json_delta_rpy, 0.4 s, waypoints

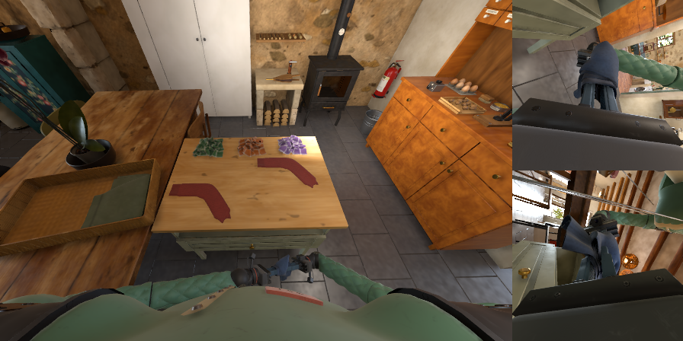R 325 -158 596, -26 90 36, -45 -44 78, 13. L 312 -111 621, 25 -90 -36, -48 -44 76, 11. Base. Head 0 50. Camera 133 -1 1608, 64 0 -77, 0 -100 0

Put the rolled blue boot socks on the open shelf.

{"right": {"position": {"x": 0.4, "y": -1.4, "z": -1.9}, "rotation": {"roll": 0.0, "pitch": -0.6, "yaw": -0.6}, "grip": 0.08}, "left": {"position": {"x": -3.6, "y": 13.0, "z": 6.2}, "rotation": {"roll": -0.5, "pitch": 0.0, "yaw": -0.2}, "grip": 0.11}, "base": {"forward": 0.2, "left": 0.0, "turn_left": 0.0}}
